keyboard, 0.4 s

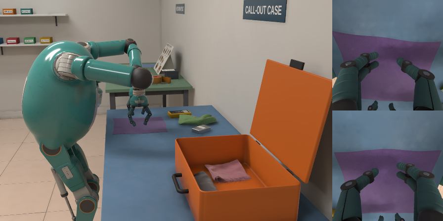R -141 572 1808, 0 100 -2, -99 0 -15, 40, tips 0 -29 145, 12 28 147, -12 28 147. L -166 571 2001, 0 100 -1, 99 0 16, 40, tips 0 29 146, 12 -28 146, -12 -28 146. Base. Camera 1419, 0 27 96, 100 1 0

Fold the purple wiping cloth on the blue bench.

R> f24 L> f23
